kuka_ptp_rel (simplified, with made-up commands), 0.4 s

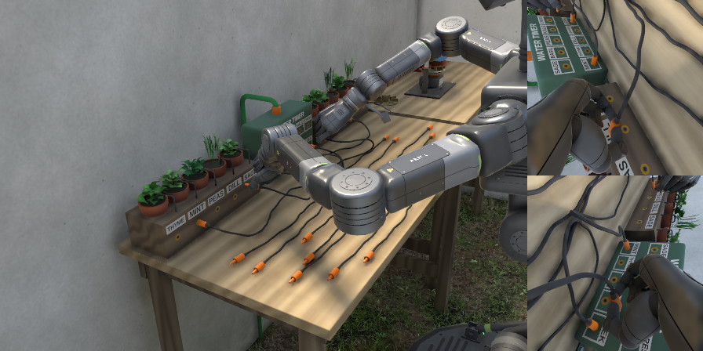R joints 108 33 -116 98 63 -28 -13, 600 -72 884, 63 -14 -76, 12 99 -9, 3, tips 18 33 107, 18 58 108, 7 45 64, -10 43 56, -22 42 51. L joints 77 60 -71 96 80 -48 -65, 599 294 886, 62 25 -75, -15 97 19, 3, tips 18 -34 106, 18 -58 108, 7 -45 63, -10 -43 57, -22 -42 51. Torso joints 228. Base. Camera -141 1270 1524, 53 -73 -44, -83 -56 -6

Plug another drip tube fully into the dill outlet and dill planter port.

R: PTP_REL {A1 -2.63, A2 -10.07, A3 -1.67, A4 -10.24, A5 8.27, A6 5.05, A7 -8.35}
R: GRIP(0.0)
R: SET_index({index_x 0.1, index_y -0.8, index_z -1.3})
R: SET_middle({middle_x 0.0, middle_y 0.0, middle_z -1.1})
L: PTP_REL {A1 -1.69, A2 -3.74, A3 0.64, A4 -8.91, A5 9.37, A6 -0.71, A7 -17.00}
L: GRIP(0.0)
